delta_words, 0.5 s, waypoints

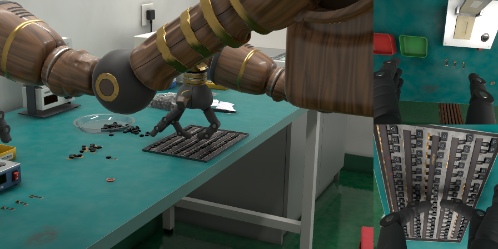R 19 471 1512, -1 100 0, -95 -1 32, 14, tips 0 -16 128, 23 103 129, 0 15 131, -23 101 130. L -384 349 1077, 0 100 0, 48 0 88, 126, tips 0 76 145, 23 -74 147, 0 -74 147, -23 -74 147. Camera 485, 0 28 96, 100 0 0

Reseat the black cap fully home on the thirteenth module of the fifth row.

R right 53 up 12 away 5 tipaway 1 cw 7 tipleft 2 open 1t500500500i500501500m500499500r500502499 L right 0
